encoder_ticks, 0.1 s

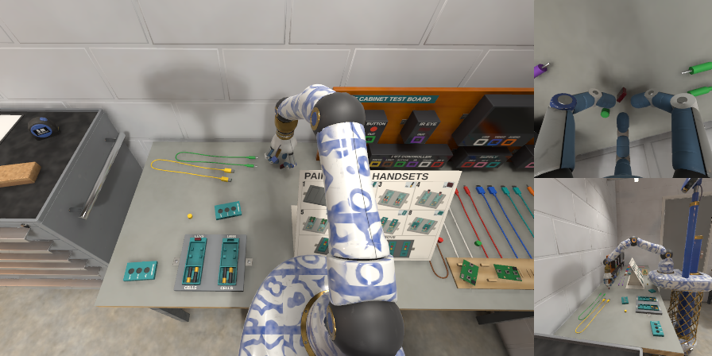R joints -3 61 11 72 -12 48 -21, 625 94 32, 0 1 -100, 79 61 0, 24, tips 0 -20 133, 18 10 133, -17 10 133. Torso joints 580. Base. Camera 13 151 793, 58 0 -82, 0 -100 0
2016,2738,2171,2872,1915,2595,1805,24,0,-20,133,18,10,133,-17,10,133,580,0,0,2048

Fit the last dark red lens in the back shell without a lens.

2014,2743,2169,2870,1916,2593,1810,23,0,-20,133,18,10,133,-17,10,132,580,0,0,2048
